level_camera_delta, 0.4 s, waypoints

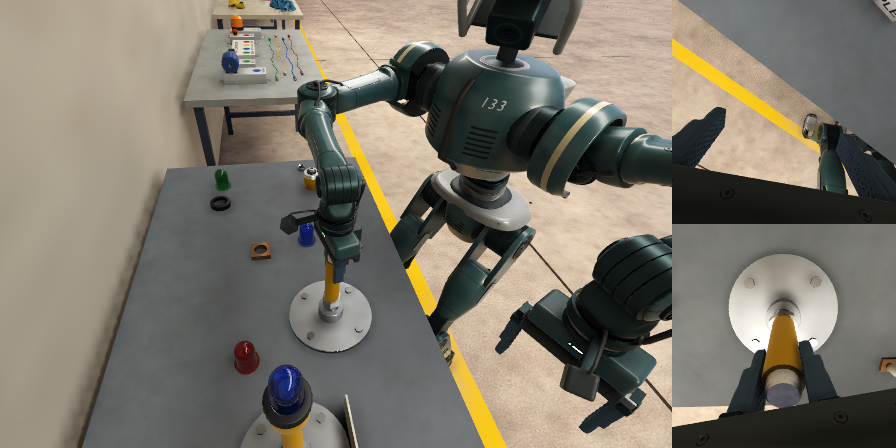R 20 530 460, 1 100 0, -39 0 92, 30. L 291 439 203, 0 100 0, -57 0 82, 110. Base. Camera 684, 3 66 75, 100 -4 0

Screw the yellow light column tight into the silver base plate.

R498500501501612501490 L500500500 B500500500
